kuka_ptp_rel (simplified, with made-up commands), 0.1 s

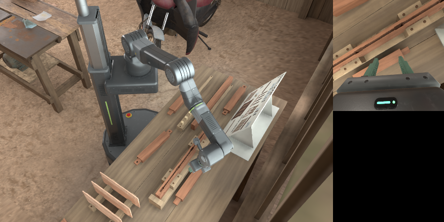R joints 60 81 28 1 90 3, 342 -611 857, -15 29 -94, 89 46 0, 58. Torso joints 534. Base. Camera 193 -1267 2072, 1 63 -77, 100 -4 -1

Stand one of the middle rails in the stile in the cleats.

PTP_REL {A1 0.49, A2 0.24, A3 -0.61, A4 1.55, A5 0.57, A6 3.39}
